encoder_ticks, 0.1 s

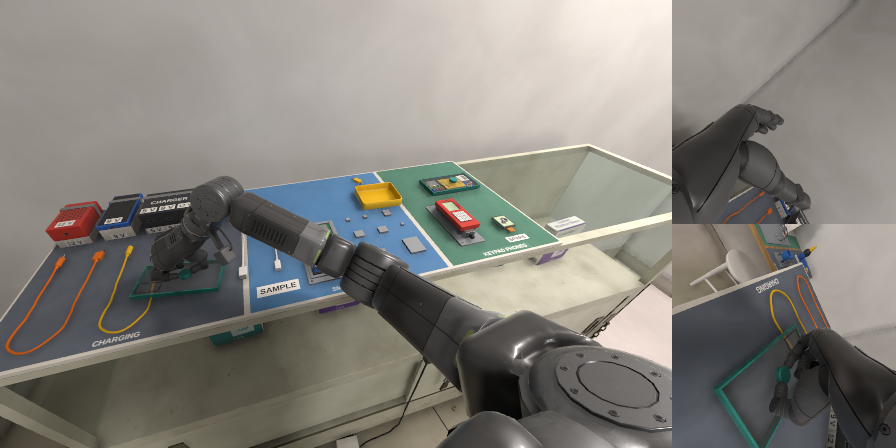R joints 61 10 -47 73 64 -72 -50, 574 25 10, 31 1 -95, 5 100 2, 10, tips 17 28 106, 18 64 108, 6 44 72, -10 40 64, -21 39 57. L joints 32 43 36 130 52 -83 94, 412 407 376, 80 -59 -1, -59 -80 -4, 96, tips 15 12 123, 21 -106 124, 4 -106 125, -13 -107 122, -28 -104 102. Torso joints 378. Base. Head -32 39. Camera 66 -43 470, 66 -41 -63, -52 -85 0
2742,2166,1512,2876,2778,1225,1481,10,17,28,106,18,64,108,6,44,72,-10,40,64,-21,39,57,2415,2537,2458,3531,2641,1109,3120,96,15,12,123,21,-106,124,4,-106,125,-13,-107,122,-28,-104,102,378,0,0,2048,1689,2488

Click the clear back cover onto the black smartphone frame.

2740,2167,1512,2879,2777,1224,1483,0,17,33,104,19,57,105,6,44,69,-10,40,61,-20,39,54,2415,2537,2459,3531,2642,1109,3120,96,15,12,123,21,-106,124,4,-106,125,-13,-107,122,-28,-104,102,378,0,0,2048,1690,2488
